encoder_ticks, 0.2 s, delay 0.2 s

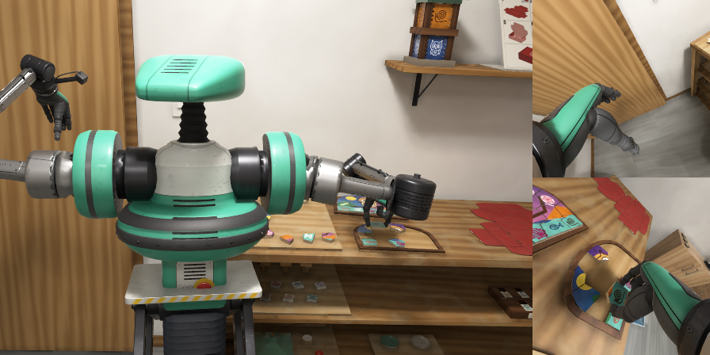R joints 118 111 -116 118 44 -96 105, 315 -585 69, 0 0 -100, -11 -99 0, 27, tips 15 18 124, 15 75 125, 6 45 63, -10 43 56, -22 42 51. L joints 90 88 -46 115 88 -88 27, 447 373 329, 1 0 -100, -100 0 -1, 96, tips 15 12 123, 21 -106 124, 4 -106 125, -13 -107 122, -28 -104 102. Torso joints 216. Base. Camera -942 15 681, 93 -17 -33, -16 -99 5
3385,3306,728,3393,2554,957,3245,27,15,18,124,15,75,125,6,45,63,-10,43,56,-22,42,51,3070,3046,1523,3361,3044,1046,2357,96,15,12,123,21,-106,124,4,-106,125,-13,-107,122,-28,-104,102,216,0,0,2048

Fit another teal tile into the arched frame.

3392,3386,757,3225,2528,1109,3035,12,16,26,123,16,66,124,6,45,63,-10,43,56,-21,41,51,3069,3048,1522,3363,3044,1048,2358,96,15,12,123,21,-106,124,4,-106,125,-13,-107,122,-28,-104,102,217,0,0,2048
